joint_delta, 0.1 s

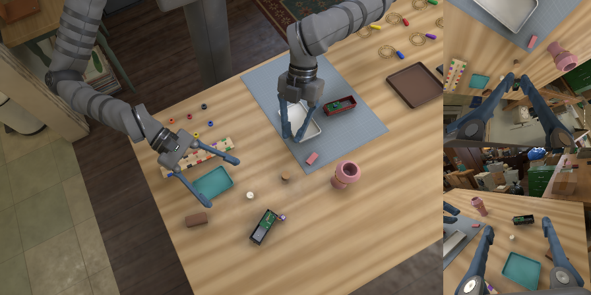R joints 25 47 -31 112 -141 44 -8, 630 -178 144, 74 54 -41, 59 -81 0, 114. L joints 66 31 -69 109 -157 99 163, 581 45 143, 43 -23 -87, 79 56 24, 15. Camera 857 -193 858, -40 6 -91, 36 93 -9

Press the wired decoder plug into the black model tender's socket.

done
